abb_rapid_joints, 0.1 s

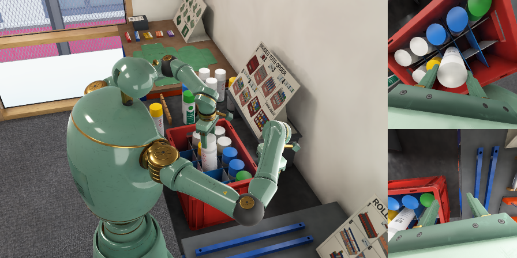R joints 102 79 -77 113 144 -130 -86, 417 -403 299, -1 1 -100, -20 -98 -1, 66. L joints 114 -9 -86 92 -116 110 2, 363 -128 307, 7 -3 -100, -90 -43 -5, 63. Torso joints 270. Base. Camera -332 -957 1264, 46 61 -64, 80 -59 1
T_ROB_R: MoveAbsJ [102.0,78.8,-76.7,113.0,144.0,-129.9,-86.2], vmax, fine, tool0;
T_ROB_R: g_MoveTo 66.2;
T_ROB_L: MoveAbsJ [114.3,-8.8,-86.2,92.2,-115.8,109.9,1.6], vmax, fine, tool0;
T_ROB_L: g_MoveTo 62.8;
Set_torso [269.6];
Set_base [0.0,0.0,0.0];

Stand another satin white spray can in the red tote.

T_ROB_R: MoveAbsJ [101.9,78.9,-76.7,113.2,144.0,-129.8,-86.2], vmax, fine, tool0;
T_ROB_L: MoveAbsJ [109.1,-10.3,-89.9,87.4,-116.3,107.8,-1.3], vmax, fine, tool0;
T_ROB_L: g_MoveTo 52.8;
